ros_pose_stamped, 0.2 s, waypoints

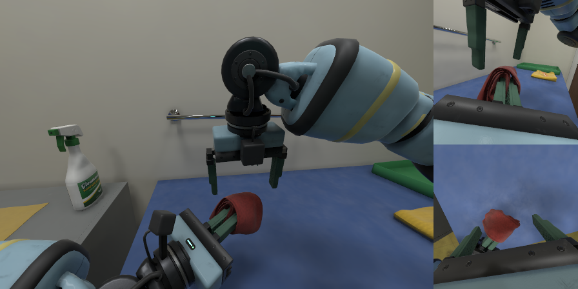R 527 -106 205, 17 -8 -98, -6 -100 7, 110. L 504 -86 157, 56 -82 12, -80 -57 -17, 4. Base. Head -8 18. Camera 265 -13 376, 94 -13 -31, -14 -99 0
right_pose: {position: {x: 0.5267, y: -0.1059, z: 0.2046}, orientation: {x: 0.995, y: -0.026, z: 0.086, w: 0.036}}
right_gripper: {position: 0.1098}
left_pose: {position: {x: 0.5041, y: -0.0859, z: 0.1566}, orientation: {x: 0.558, y: -0.360, z: 0.690, w: 0.290}}
left_gripper: {position: 0.0040}
base: {forward: 0.0000, left: 0.0000, turn_left: 0.000}
head: {pan: -0.140, tilt: 0.315}

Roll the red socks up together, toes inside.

right_pose: {position: {x: 0.5283, y: -0.1100, z: 0.2047}, orientation: {x: 0.990, y: -0.109, z: 0.080, w: 0.033}}
left_pose: {position: {x: 0.5075, y: -0.0904, z: 0.1576}, orientation: {x: 0.558, y: -0.360, z: 0.690, w: 0.290}}
left_gripper: {position: 0.0000}
base: {forward: 0.0001, left: 0.0002, turn_left: 0.000}
